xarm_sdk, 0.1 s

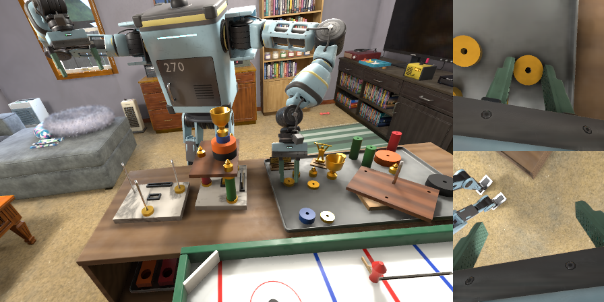R 362 -266 1200, 13 22 -97, 88 -47 1, 110. L 426 451 826, 48 4 -87, 8 -100 -1, 35. Base. Camera 1020 423 1301, -82 -25 -52, -23 97 -10
right.set_servo_cartesian([361.7, -266.1, 1199.6, 179.5, -15.0, 62.2])
right.set_gripper_position(850)
left.set_servo_cartesian([426.2, 451.1, 826.2, -179.6, -29.0, 4.4])
left.set_gripper_position(267)
base.move(0.0, 0.0, 0.0)

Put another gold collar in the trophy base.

right.set_servo_cartesian([361.3, -266.1, 1199.9, 179.4, -15.0, 62.2])
left.set_servo_cartesian([426.2, 451.1, 861.2, -179.6, -29.0, 4.4])
left.set_gripper_position(249)
